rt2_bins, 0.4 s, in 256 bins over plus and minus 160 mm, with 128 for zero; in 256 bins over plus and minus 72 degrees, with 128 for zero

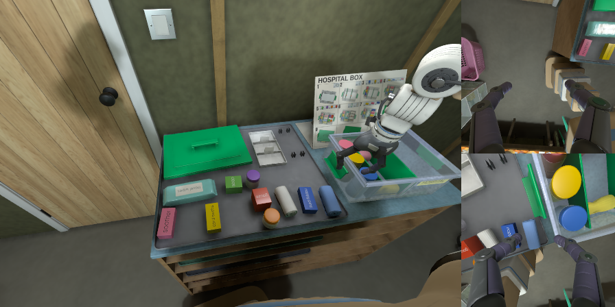R 329 -489 156, 10 -2 -99, -53 -85 -3, 54, tips 0 -36 146, 0 35 147. L 368 349 384, 0 0 -100, 0 -100 0, 91, tips 0 54 146, 0 -53 147. Base. Head -18 46. Camera 95 -26 600, 66 -21 -72, -31 -95 0

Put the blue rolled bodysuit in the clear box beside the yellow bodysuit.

0 114 154 92 129 135 148 146 128 128 128 128 128 128 128 128 128 128 128 128 70 128 128 128 128 128 128 128 128 128 128 128
